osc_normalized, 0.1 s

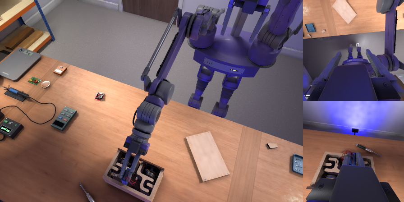R 890 -204 969, 83 -2 -55, 0 -100 3, 17. L 414 -9 1295, 0 0 -100, 0 -100 0, 80. Camera 1045 -37 1734, -52 -23 -82, -40 92 0

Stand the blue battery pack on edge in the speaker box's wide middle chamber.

[0.001, -0.005, -0.062, -0.050, 0.005, 0.001, 1.00, 0.000, 0.000, 0.000, 0.000, 0.000, 0.000, -1.00]
